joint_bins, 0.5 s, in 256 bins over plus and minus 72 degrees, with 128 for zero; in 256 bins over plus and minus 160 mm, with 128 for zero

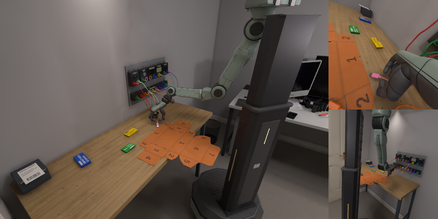R joints -52 15 73 27 -60 -32, 340 512 24, -17 3 -99, 18 98 0, 12, tips 22 34 129, 23 79 131, 8 52 89, -14 49 80. Torso joints 784. Base. Camera -739 787 689, 85 -26 -45, -30 -96 0

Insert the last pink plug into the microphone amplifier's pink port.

124 127 123 126 136 128 27 128 128 128 128 128 128 128 128 128 128 128 128 128 128 128 128
